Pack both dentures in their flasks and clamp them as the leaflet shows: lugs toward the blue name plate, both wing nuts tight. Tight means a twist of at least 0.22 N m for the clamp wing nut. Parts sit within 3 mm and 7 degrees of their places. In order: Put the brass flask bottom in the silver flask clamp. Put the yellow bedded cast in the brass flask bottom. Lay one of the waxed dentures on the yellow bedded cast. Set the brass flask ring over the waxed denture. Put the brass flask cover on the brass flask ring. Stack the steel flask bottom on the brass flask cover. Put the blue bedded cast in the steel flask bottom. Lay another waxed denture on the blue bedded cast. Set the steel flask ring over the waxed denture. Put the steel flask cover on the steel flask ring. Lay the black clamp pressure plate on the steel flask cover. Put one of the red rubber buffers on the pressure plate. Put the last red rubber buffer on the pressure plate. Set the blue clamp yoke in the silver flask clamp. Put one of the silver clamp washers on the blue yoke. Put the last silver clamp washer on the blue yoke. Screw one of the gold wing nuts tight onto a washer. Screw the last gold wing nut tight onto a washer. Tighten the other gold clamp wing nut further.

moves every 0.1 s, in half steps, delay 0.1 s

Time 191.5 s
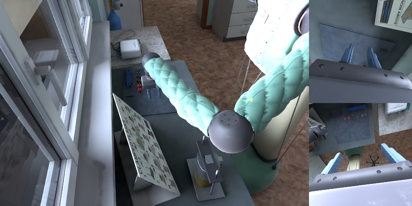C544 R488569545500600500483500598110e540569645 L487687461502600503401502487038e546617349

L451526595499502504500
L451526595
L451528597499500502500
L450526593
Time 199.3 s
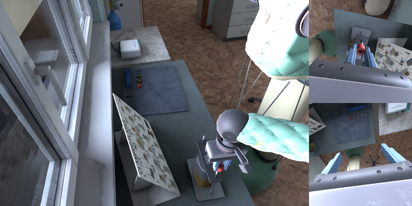C544 R488569544500600500483500598110e540569645 L546664343500600500401500488023e660588292

hold
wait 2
L500498500
L496502499
L498508499
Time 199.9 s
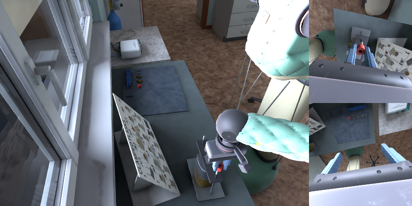C544 R488569544500600500483500598110e540569645 L546664343500600500401500488023e660588292

L499512502
L501510503
L501506503
hold
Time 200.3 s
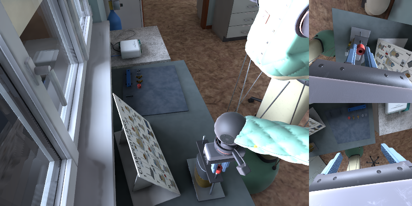C544 R488569544500600500483500598110e540569645 L546667343500600500401500488023e659589292

hold
hold
L502508501
L502518501
L502522501
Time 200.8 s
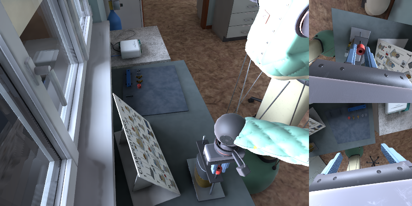C544 R488569544500600500483500598110e540569645 L546669342500600500401500488023e659589292

L501516503
L501510503
L503506503
hold
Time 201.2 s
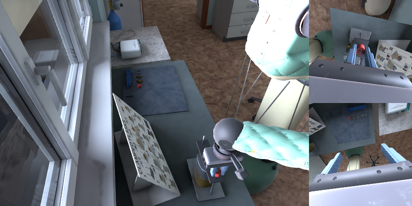C544 R488569544500600500483500598110e540569645 L546673342500600500401500488023e658590292

hold
hold
L501508503
L501520503
L501524503
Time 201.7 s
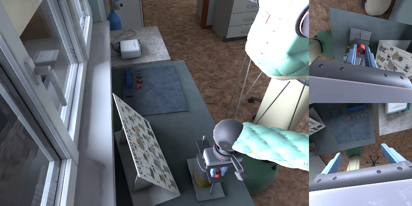C544 R488569544500600500483500598110e540569645 L546675342500600500401500488023e658590292

L501518503
L501512503
L502506501
L502502501
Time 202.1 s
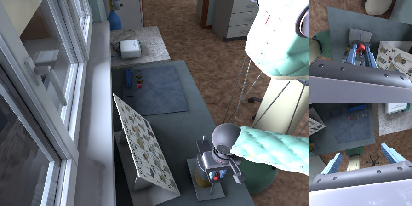C544 R488569544500600500483500598110e540569645 L546678342500600500401500488023e657591292

hold
hold
L501498503500500500515
hold
hold
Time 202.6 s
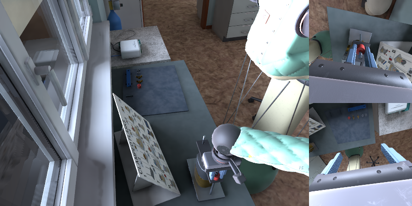C544 R488569544500600500483500598110e540569645 L546679342500600500401500488035e657591292

hold
hold
hold
L502492501
L502484501
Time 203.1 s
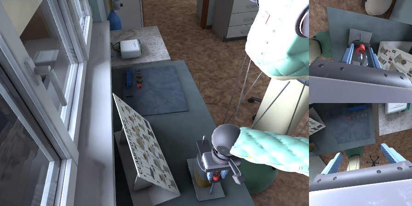C544 R488569544500600500483500598110e540569645 L546679342500600500401500488038e657591292

L501478503
L503472503
L501460504
L500440506
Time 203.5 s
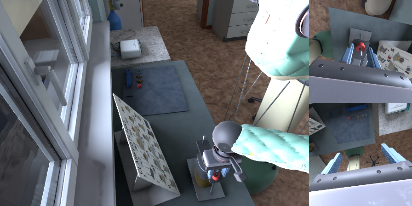C544 R488569544500600500483500598110e540569645 L546673342500600500401500488038e658590292

L494434519
L485438539e461496497
L472460564e429502499
L461482586e404510502
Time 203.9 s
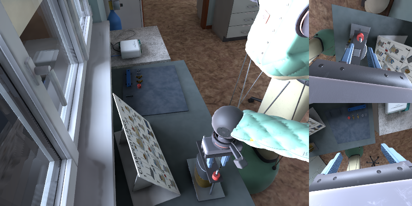C544 R489569544500600500483500598110e540569645 L543663348500600500401500488038e656589292

L456504601e386518506
L454510607e378518512
L454512605
L455514603
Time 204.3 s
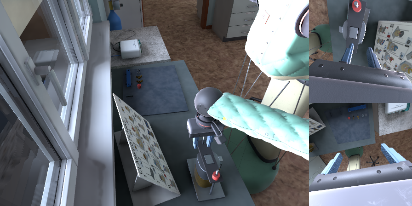C544 R488569544500600500483500598110e539569645 L532664370500600500401500488038e631592293

L457518604
L454518605
L455520603e379524540
L456520601
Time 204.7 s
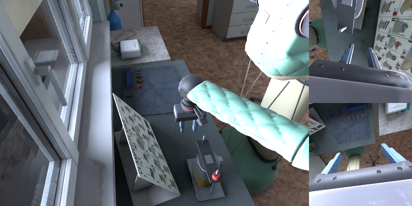C544 R488569544500600500483500598110e540569645 L522668391501600500401501488038e608597299

L454520605
L456520601
L455522603e388526564
L454520601
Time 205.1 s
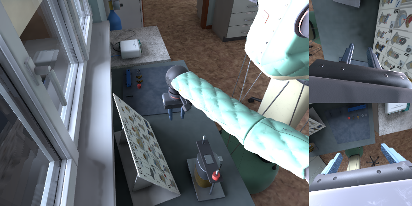C544 R488569544500600500483500598110e540569645 L514673410501600500401501488038e590601307

L456518601
L456520601
L456520601e405524582
L456520601
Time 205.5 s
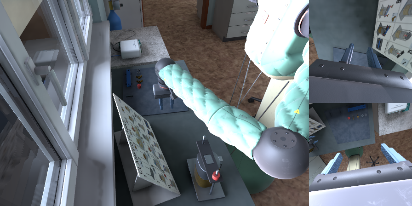C544 R488569545500600500483500598110e540569646 L502678433501600499401501488038e565607325

L455520603
L456520601
L454520599
L454520599e430522597
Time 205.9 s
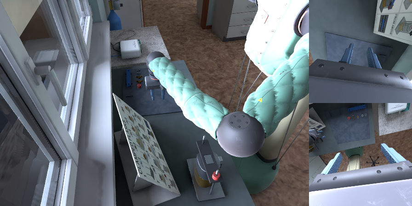C544 R488569545500600500483500598110e540569645 L492683454501600499401501488038e549612343

L456520599
L456518599
L456520601
L455520597e450520606
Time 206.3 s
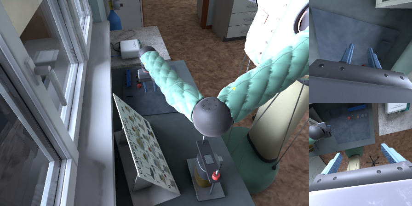C544 R488569545500600500483500598110e540569645 L482688475501600499401501488038e537616363

L457520597e453518609
L456518601e455516616
L456520599
L456520599
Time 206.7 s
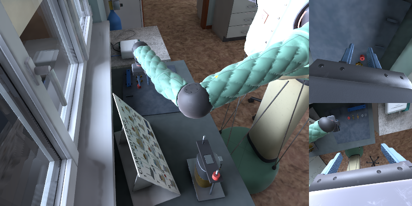C544 R488569545500600500483500598110e540569645 L472692496501600500401501488038e528619384

L459530590
L462542582
L473550556
L488550530e497526558
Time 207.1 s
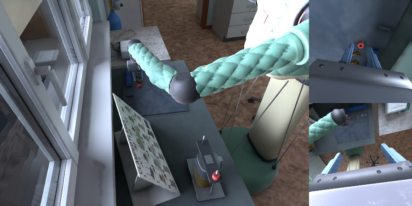C544 R488569545500600500483500598110e539569645 L464701513501600499401501488038e524624403

L497538508e502520532
hold
hold
hold
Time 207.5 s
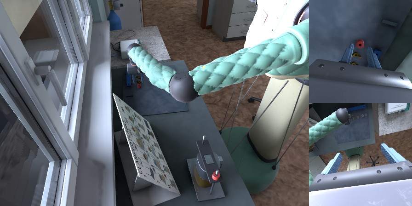C544 R488569544500600500483500598110e539568645 L464706514500600500401500488038e524626406

L503498499
hold
hold
L501498496
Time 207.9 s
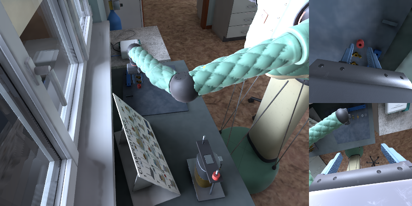C544 R488569545500600500483500598110e539568645 L464706515500600500401500488038e525626406

L502498494
hold
hold
hold
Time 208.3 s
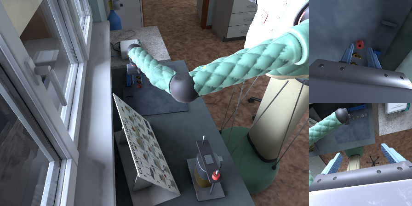C544 R488569545500600500483500598110e539568645 L464706514500600500401500488038e525626405

L504518501
L506538502
L506544502
L503530499
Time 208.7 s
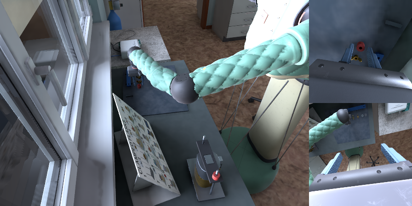C544 R488569545500600500483500598110e539568645 L464713515500600500401500488038e526630407

L503518499
L503504497
hold
hold
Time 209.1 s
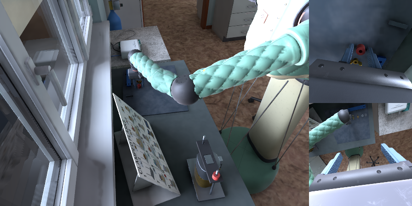C544 R488569545500600500483500598110e539568645 L464715515500600500401500488038e526631407

hold
hold
L503496499500500500462
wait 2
L503498499
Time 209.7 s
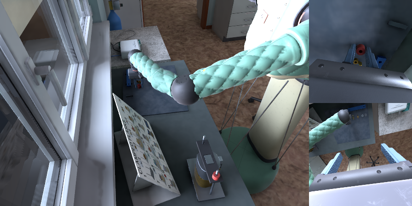C544 R488569545500600500483500598110e539568645 L464715514500600500401500488023e526631407

hold
hold
L508468490
L514440477
L527428450e497466446
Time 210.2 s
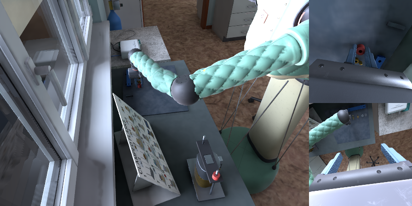C544 R488569545500600500483500598110e539568645 L465710512500600500401500488023e526629403

L544438426
L552446408
L556458403
L558462397e528480404
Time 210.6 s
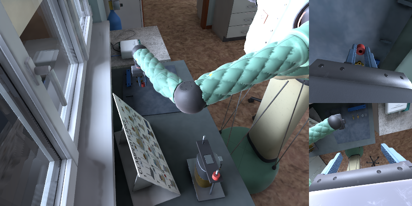C544 R488569544500600500483500598110e539569645 L475699495500600500401500488023e529623383

L556464401
L557462399
L558464401
L556462401
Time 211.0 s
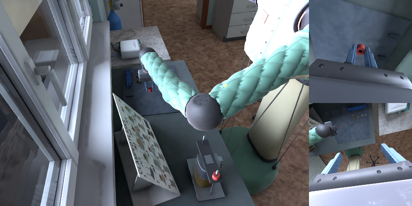C544 R488569545500600500483500598110e540569645 L486692475500600500401500488023e538618361

L557462399e551478410
L558462397e555474411
L559464400e558472414
L560464398
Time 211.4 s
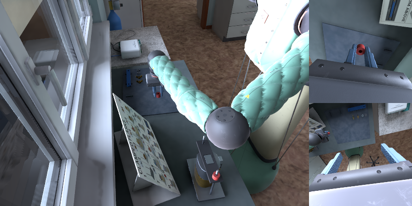C544 R488569545500600500483500598110e540569645 L498685455500600500401500488023e551612341

L559464400
L557464399
L557464399
L557464399e584472427
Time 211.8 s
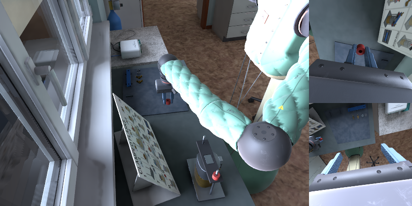C544 R488569545500600500483500598110e540569645 L508678437500600500401500488023e563609327

L557464399e586468432
L557462399e595468431
L557462399e599472436
L557462399e604474442
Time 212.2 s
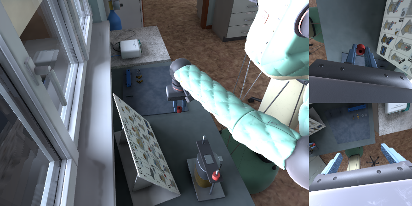C544 R488569545500600500483500598110e540569646 L521670414500600500401500488023e589600308

L557464399e609474446
L556464401e608474454
L558464401e613474458
L555470405
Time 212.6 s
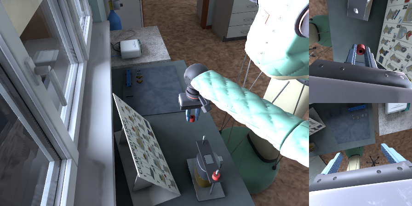C544 R488569544500600500483500598110e540569645 L533663393500600500401500488023e614594297

L549480415
L535502440
L520516465
L509516486
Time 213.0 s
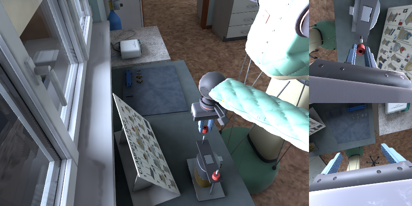C544 R489569544500600500483500598110e540569645 L541663380500600500401500488023e631592293

L503506497
hold
hold
hold
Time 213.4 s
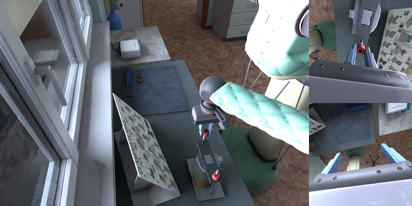C544 R488569544500600500483500598110e540569645 L541664379500600500401500488023e632592293

hold
L501496503
L501496504
hold
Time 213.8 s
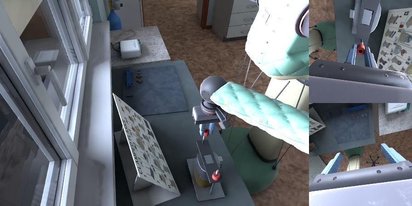C544 R488569544500600500483500598110e540569645 L541664380500600500401500488023e631592293

hold
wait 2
L501498498
L499502496
L499508496
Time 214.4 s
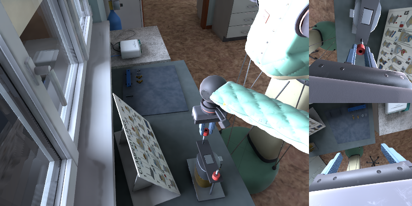C544 R488569544500600500483500598110e540569645 L541664380500600500401500488023e631593293

L501514498
L502512501
L502508501
hold
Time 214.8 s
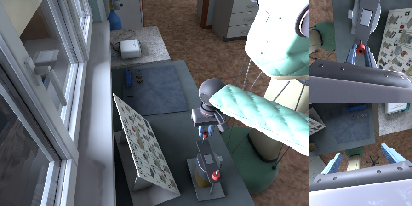C544 R488569544500600500483500598110e540569645 L540667379500600500401500488023e631593293

hold
hold
L503508503
L503518503
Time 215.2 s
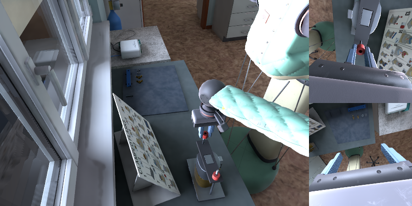C544 R488569544500600500483500598110e540569645 L540668379500600500401500488023e631594293

L502522501
L504520501
L504512501
L504508501
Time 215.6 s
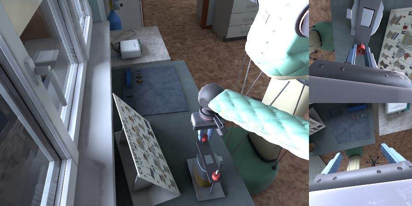C544 R488569544500600500483500598110e540569645 L540672379500600500401500488023e631595293

hold
hold
hold
hold
hold
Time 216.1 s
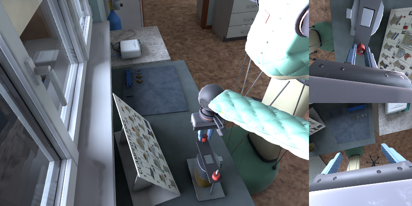C544 R488569544500600500483500598110e540569645 L540672379500600500401500488023e631595293

L502502501
hold
L502500501
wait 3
L504500501
hold
L503498499
L500500500
hold
L501500503
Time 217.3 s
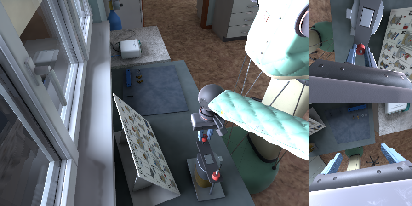C544 R488569544500600500483500598110e540569645 L540672379501600500401501488023e630595294

L503500505
hold
hold
hold
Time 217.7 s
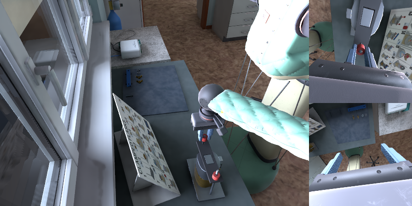C544 R488569544500600500483500598110e540569645 L540672379500600499401500488023e630595294

L507498504
hold
L506500502
L504500499
L503500499
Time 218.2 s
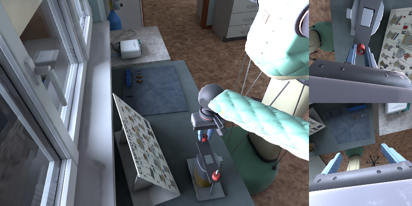C544 R488569544500600500483500598110e540569645 L540672379500600500401500488023e631595293

L501500498
hold
L498500499
hold
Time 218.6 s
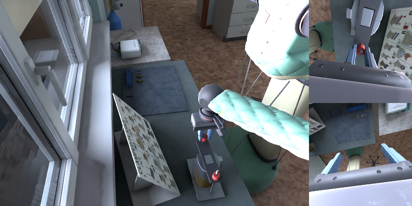C544 R488569544500600500483500598110e540569645 L540672379500600500401500488023e631595294

hold
hold
L502498501
hold
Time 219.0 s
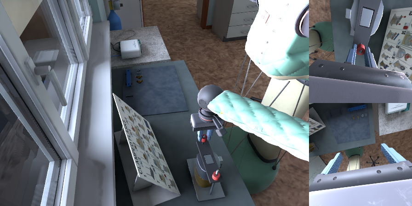C544 R488569544500600500483500598110e540569645 L540672379501600500401501488023e630595294

L502500501
L502502501
hold
L502500501
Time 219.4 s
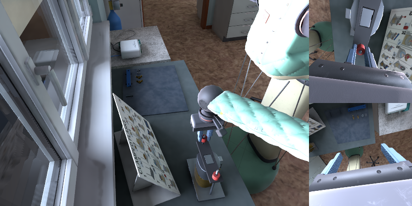C544 R488569544500600500483500598110e540569645 L540673379501600500401500488023e630595294

L504500501
L504502501
L502502501501502498500
hold
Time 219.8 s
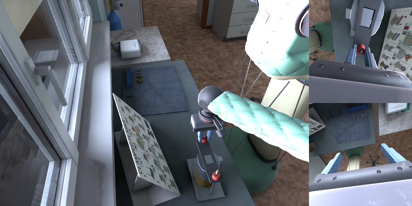C544 R488569544500600500483500598110e540569645 L540674379501600500401501488023e630596294

L501500503
L501500503
L502502501
hold
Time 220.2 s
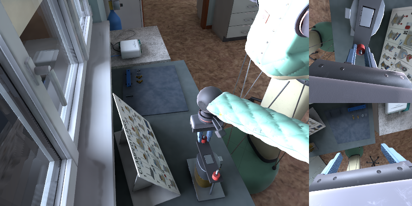C544 R488569544500600500483500598110e540569645 L540674379501600500401501489023e630596294

L504500501501500498500
L504500501
L502502501
L502502501
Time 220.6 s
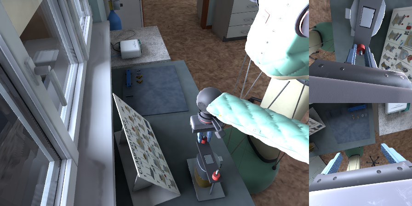C544 R488569544500600500483500598110e540569645 L540675379502600500401502489023e630596294

hold
L502500501
L502502501
L504502501501500498500
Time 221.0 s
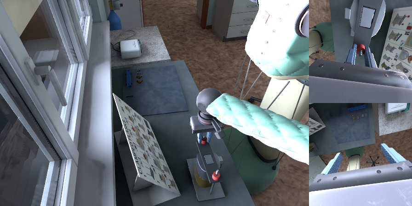C544 R488569544500600500483500598110e540569645 L540676379502600501401502489023e630596294

hold
L502500501
L502502501
hold
